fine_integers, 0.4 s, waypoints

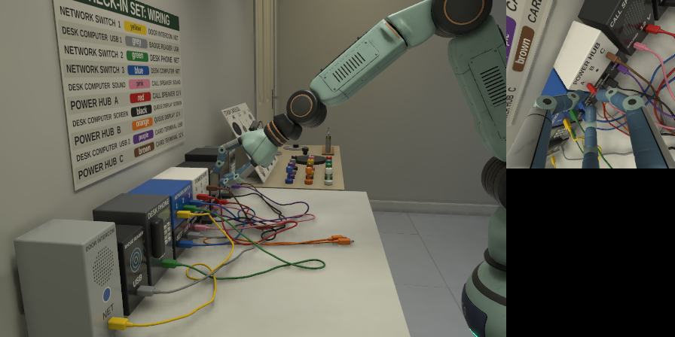R 602 -14 150, 78 -3 -63, -63 -3 -78, 20, tips 0 -18 146, 16 9 146, -16 9 147. Base. Camera 354 903 381, 18 -96 -22, -98 -19 -1
60197,-1436,15003,-17108,16898,-8472,1998,0,-1789,14638,1565,877,14645,-1557,929,14660,0,0,0

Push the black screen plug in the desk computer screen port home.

60272,-2537,14799,-17451,16885,-7999,1997,0,-1831,14604,1617,854,14616,-1518,948,14607,-9,0,0
